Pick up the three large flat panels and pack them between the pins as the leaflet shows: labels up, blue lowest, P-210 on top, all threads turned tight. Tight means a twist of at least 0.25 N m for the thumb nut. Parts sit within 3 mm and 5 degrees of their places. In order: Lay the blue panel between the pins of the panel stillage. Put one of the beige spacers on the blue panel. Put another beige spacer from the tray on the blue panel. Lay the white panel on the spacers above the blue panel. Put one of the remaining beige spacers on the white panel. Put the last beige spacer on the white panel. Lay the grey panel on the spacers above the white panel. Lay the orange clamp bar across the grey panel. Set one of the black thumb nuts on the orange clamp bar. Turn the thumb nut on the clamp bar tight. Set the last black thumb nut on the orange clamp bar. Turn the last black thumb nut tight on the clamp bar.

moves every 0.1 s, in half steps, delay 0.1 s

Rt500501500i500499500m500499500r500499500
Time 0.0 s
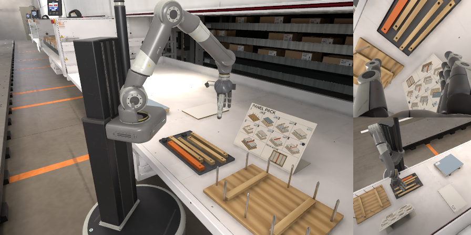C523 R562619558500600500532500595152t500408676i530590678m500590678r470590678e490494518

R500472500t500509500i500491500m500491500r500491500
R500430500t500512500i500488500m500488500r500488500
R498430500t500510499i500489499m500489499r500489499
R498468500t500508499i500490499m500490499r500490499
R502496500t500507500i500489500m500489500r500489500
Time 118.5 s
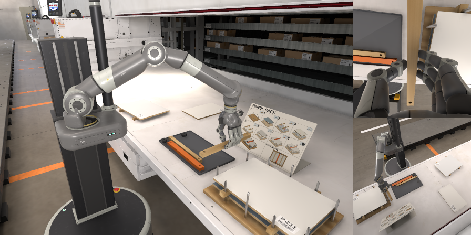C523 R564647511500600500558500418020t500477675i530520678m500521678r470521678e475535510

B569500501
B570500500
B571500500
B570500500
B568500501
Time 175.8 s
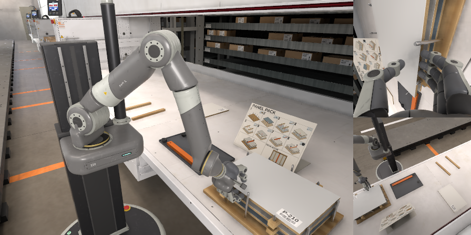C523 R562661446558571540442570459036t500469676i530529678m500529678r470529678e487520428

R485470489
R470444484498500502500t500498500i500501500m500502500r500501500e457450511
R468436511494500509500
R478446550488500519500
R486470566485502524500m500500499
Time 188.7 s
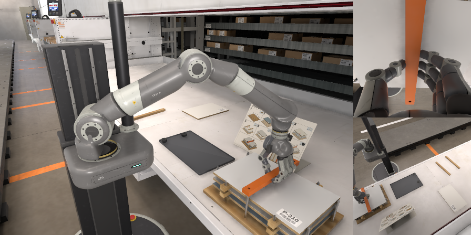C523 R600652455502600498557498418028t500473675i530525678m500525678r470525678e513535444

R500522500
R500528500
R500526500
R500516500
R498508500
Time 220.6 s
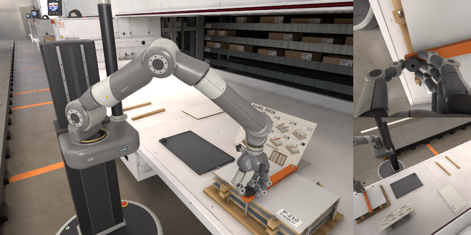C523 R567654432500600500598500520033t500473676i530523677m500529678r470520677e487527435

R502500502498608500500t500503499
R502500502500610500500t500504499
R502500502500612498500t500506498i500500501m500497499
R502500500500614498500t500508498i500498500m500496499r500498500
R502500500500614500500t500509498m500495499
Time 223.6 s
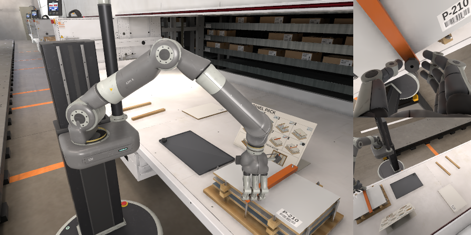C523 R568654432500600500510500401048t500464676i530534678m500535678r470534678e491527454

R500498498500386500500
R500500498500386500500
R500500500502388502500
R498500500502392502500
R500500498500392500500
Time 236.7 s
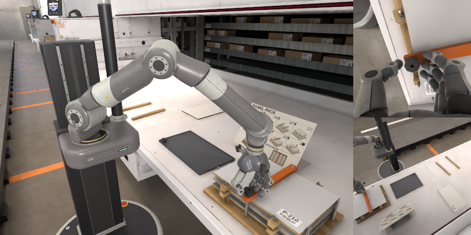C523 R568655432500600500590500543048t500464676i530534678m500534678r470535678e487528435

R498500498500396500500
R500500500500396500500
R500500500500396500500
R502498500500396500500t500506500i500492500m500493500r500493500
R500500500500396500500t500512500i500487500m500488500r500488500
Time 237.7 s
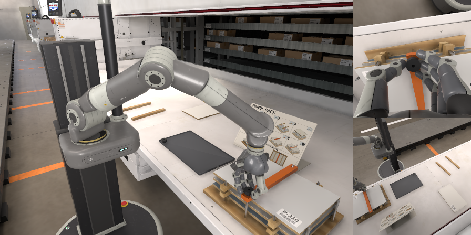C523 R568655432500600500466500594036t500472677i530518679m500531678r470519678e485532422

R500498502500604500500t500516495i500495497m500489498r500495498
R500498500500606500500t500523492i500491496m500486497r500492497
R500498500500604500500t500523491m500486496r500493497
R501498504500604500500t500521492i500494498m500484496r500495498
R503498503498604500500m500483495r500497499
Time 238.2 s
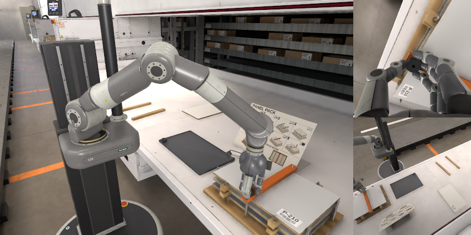C523 R567655431500600500559500581031t500475676i530509675m500530679r470511675e486530429

R503498503498606500500
R505498503498606498500
R505498503498608498500
R507498503500610500500
R506498501500610500500
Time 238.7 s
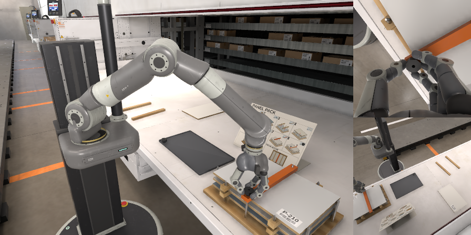C523 R567655432500600500600500492031t500475676i530507674m500530678r470509674e488527438

R506498501498610500500
R506498499498610500500
R506498499500612500500
R505498497500610498500
R505498497498578498500
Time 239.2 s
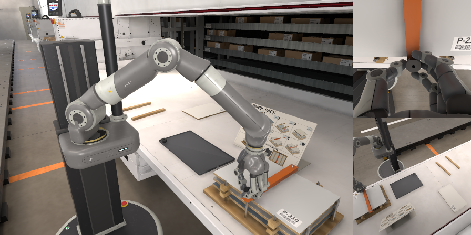C523 R567655433500600500542500409031t500475676i530507674m500530678r470509674e490527448

R503498495500532500500
R503498493500506500500
hold
R503498493500502500500
R503498493500528500500
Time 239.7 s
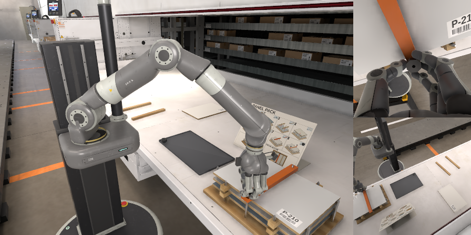C523 R568655433500600500518500402031t500476676i530507674m500530678r470509674e490527451

R503498493500564500500
R503498493500584500500
R501498494500588500500
R501498494500564500500
hold
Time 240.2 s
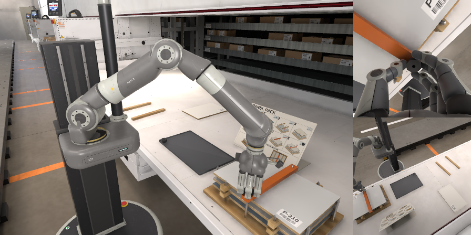C523 R568655433500600500458500409031t500476676i530507674m500531678r470509674e491528457

R499498494498506500500
Rt500519493m500481495
hold
hold
R498498492500524498500
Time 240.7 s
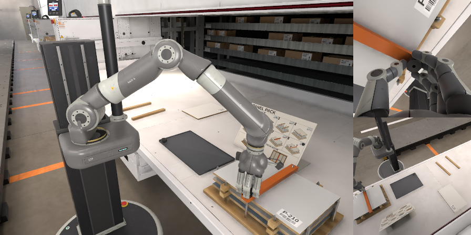C523 R568655433499600500452499412031t500476676i530507674m500531679r470509674e492529459

R498498492500556498500
R499498494500572500500
R497498495500576500500
R497498495500556500500
hold
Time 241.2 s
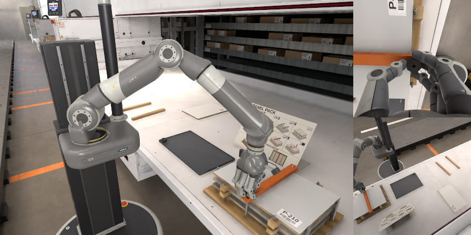C523 R569655433500600499415500448032t500476676i530507674m500531679r470509674e492530463

R495498495500508500500
hold
Rt500517493m500483495
Rt500508497m500492498
R495496497t500499500m500501500
Rt500498500i500502500m500502500r500502500
R497496495t500498500i500504500m500503500r500504500
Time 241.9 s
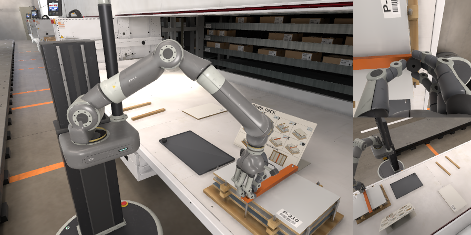C523 R568655433500600500412500452034t500474676i530507674m500532679r470509674e493530465

Rt500497500i500505501m500504500r500505501
Rt500492499i500518502m500508499r500516502
Rt500488499i500520503m500508499r500520503
R500498500t500489499i500520502m500504499r500518502
R497476507500496500500t500496500i500512502m500498500r500511502
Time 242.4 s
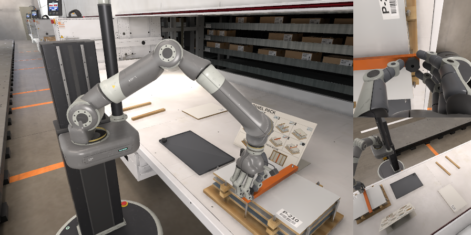C523 R568654432500600500412500453050t500466676i530522676m500539678r470524676e492530464

R493444514500488500500i500507501m500495500r500506501
R480444541500464500500
R463476575500434502500t500501500
R453498596500416502500
R452502598500414500500m500499500
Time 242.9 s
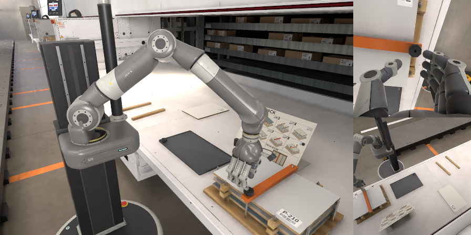C523 R564645441500600500428500430051t500462676i530535678m500536678r470535678e486521467

R452500598500414500500
R452502598500414502500
R451502596500414502500
R451502596500414502500
R452502598500414502500
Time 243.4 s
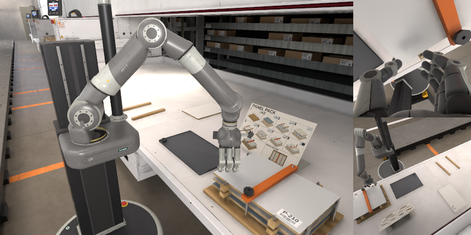C523 R550646468500600499504499400051t500462676i530535678m500536678r470535678e476511471

R451502596500416502500
R451502596502416502500
R451502596502414502500
R453502596500414500500
R453500596500416500500
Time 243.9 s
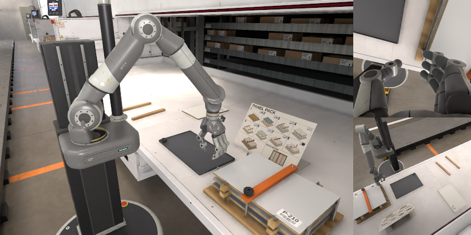C523 R537647495500600500576500436051t500462676i530535678m500536678r470535678e471507475

R452500598500416502500
R453502594500416502500
R465502567500442502500
R485500528500476500500
hold
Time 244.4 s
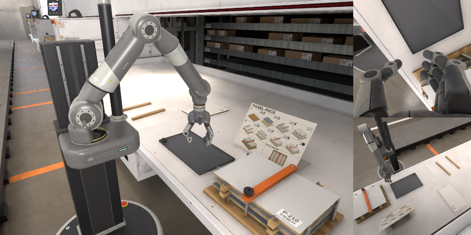C523 R525647520500600499600500505051t500462676i530535678m500536678r470535678e469507481

R502500498502502502500
hold
hold
B497500500
B489500500
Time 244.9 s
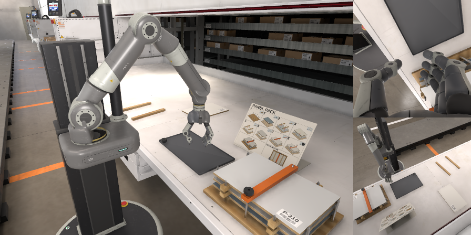C523 R525647520500600500600500506051t500462676i530535678m500536678r470535678e469507480

B479500501
B469500502
B460500502
B452500502
B446500502
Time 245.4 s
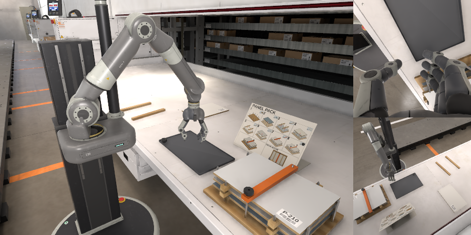C523 R518647531499600500600501506051t500462676i530535678m500536678r470535678e462507491

B440500502
B436500503
B434500503
B433500503
B433500502
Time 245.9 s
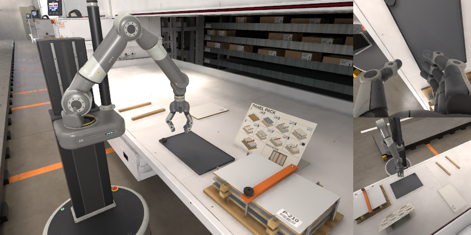C523 R499647560500600500600500507051t500462676i530535678m500536678r470535678e444507520

B435500502
B439500502
B445500503
B452500502
B460500501
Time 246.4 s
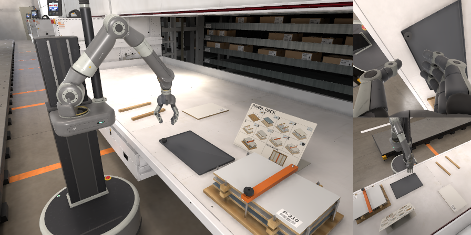C523 R480647590500600500600500508051t500462676i530535678m500536678r470535678e425507549

B468500501
B478500501
B488500501
hold
hold
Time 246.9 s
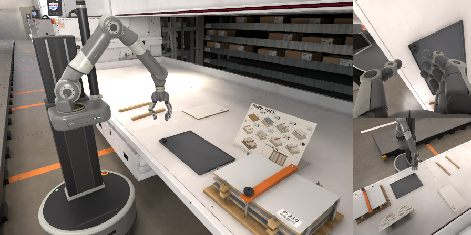C523 R471647604500600500600500508051t500462676i530535678m500536678r470535678e416507562

hold
hold
R503542497 B500500500
R509586492500502500500
R512604491
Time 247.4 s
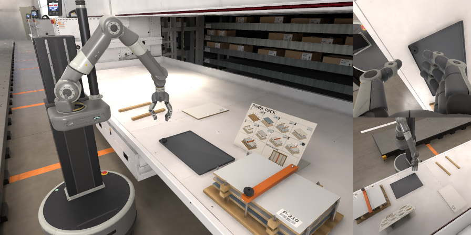C523 R471650603500600500600500508051t500462676i530535678m500536678r470535678e418509563

R510600492500502498500
R510600492502502498500
R509594494502502498500
R507558492
R502518498
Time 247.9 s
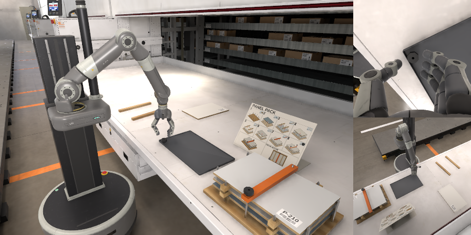C523 R474678601499600500600501506051t500462676i530535678m500536678r470535678e432526569

hold
hold
R498518500
R498534500t500504500i500496500m500496500r500496500
R500536500t500511500i500490500m500489500r500490500
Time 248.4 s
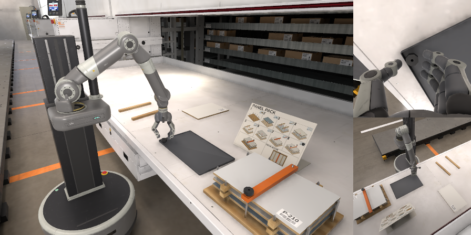C523 R475682601500600500600500506051t500462676i530535678m500536678r470535678e434528570

R500526500t500505499i500498500m500498500r500498500
R500514500t500502500i500498500m500498500r500498500
Rt500502500m500499500
Rt500508498i500495499m500494499r500494499
Rt500516496i500491498m500491498r500491498
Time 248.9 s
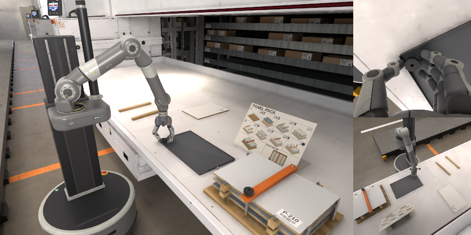C523 R475688601500600500600500506038t500468675i530530678m500530678r470530678e436532572

Rt500520493i500489497m500489497r500489497
Rt500517494m500489497
R502494500t500514496i500496499m500486496
R504464501t500510498m500484496r500499500
R508430507500498500500t500506499i500501501m500487497r500501501
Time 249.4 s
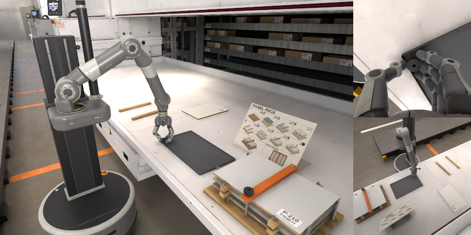C523 R474687601500600500600500506032t500476673i530518675m500531679r470518675e436532571

R520414518500488500500t500502500i500503502m500489498r500503502
R535416531500480500500t500501500i500504502m500491498r500504502
R550424544500474500500t500501500
R558432551498468502500m500491498r500501500
R567446557498464502500t500503499m500490498
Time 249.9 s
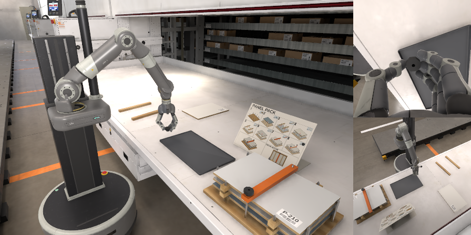C523 R482667608501600501598499520033t500474675i530522677m500530679r470522677e431523567

R571460563500462500500
R573468564500460500500t500504499m500492498
R575468566500460500500
R575468566502460500500m500492498r500501500
R571468565502460498500t500504499
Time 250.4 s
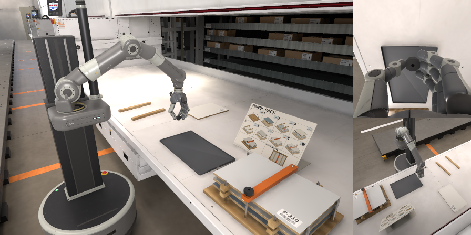C523 R502655625499600500584501554033t500472675i530522677m500529679r470521677e437534572

R563472554502466498500
R553476548500472498500
R547480539500476498500
R530486526502484498500
R512494510
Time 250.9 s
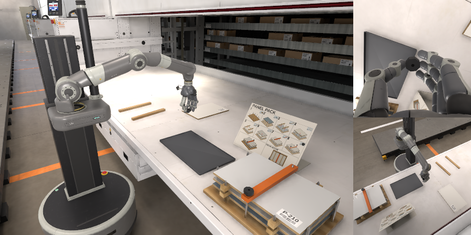C523 R518648639499600500564501577033t500472675i530522677m500529679r470522677e441554582

Rt500503499
Rt500502500i500502501m500493499r500501501
hold
Rt500502500 B502500500
Rm500494498 B507500500
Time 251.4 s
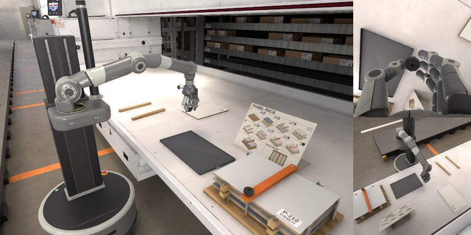C523 R520647640500600500562500579034t500471676i530523678m500528679r470523678e441556583

B513500501
B518500501
B523500501
B529500501
B535500501
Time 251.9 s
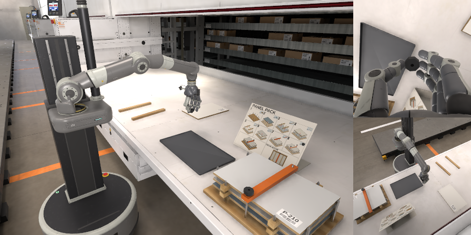C523 R524647634500600500562500579034t500471676i530524678m500528678r470524678e446556577

B540500501
B544500502
B548500503
B552500503
B557500503
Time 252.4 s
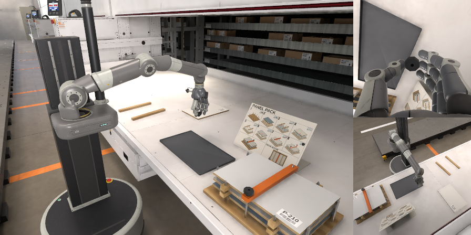C523 R536647617500600500561500579034t500471676i530524678m500528678r470524678e458556559

B560500503
B563500503
B566500503
B569500503
B570500503
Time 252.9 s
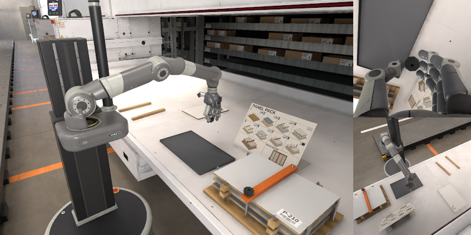C523 R554647591500600500560500580034t500471676i530524678m500528678r470524678e477556532

B571500503
B572500504
B573500504
B573500504
B573500504
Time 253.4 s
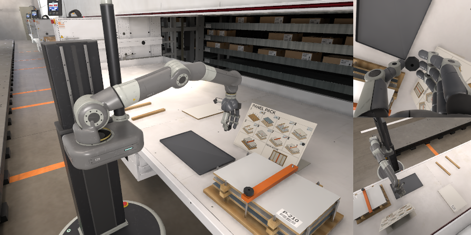C523 R576647560500600500559500580034t500471676i530524678m500528678r470524678e499556501

B572500503
B571500503
B569501503
B567501504
B565500501
